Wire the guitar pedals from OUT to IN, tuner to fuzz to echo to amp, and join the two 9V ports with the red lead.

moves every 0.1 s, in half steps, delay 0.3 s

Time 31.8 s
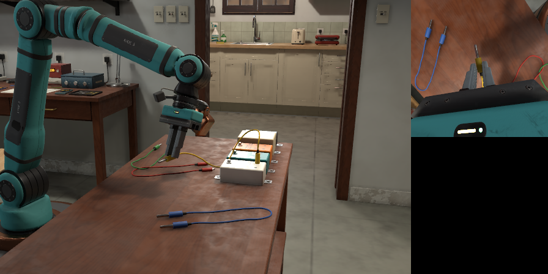C515 R480583525477593473424500565013

R592436567529516470500
R596444570529516470500
R598448571528516468500
R601450573528514466500
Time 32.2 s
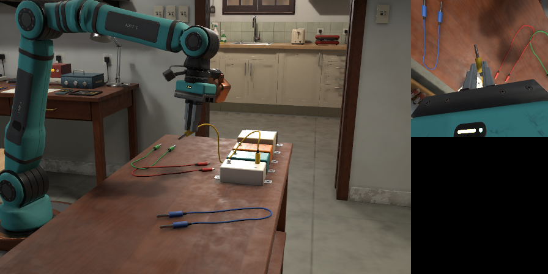C515 R495566536493600493430500572013

R601450573527514464500
R601450573527514464500
R600450571527514464500
R601452573525514465500
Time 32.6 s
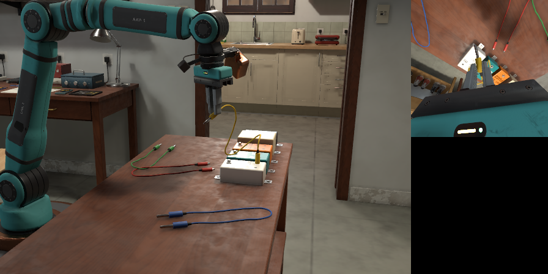C515 R513557548512599510437500578013

R601452573524516463500
R602456574522516464500
R600458575522516462500
R598468582522514462500
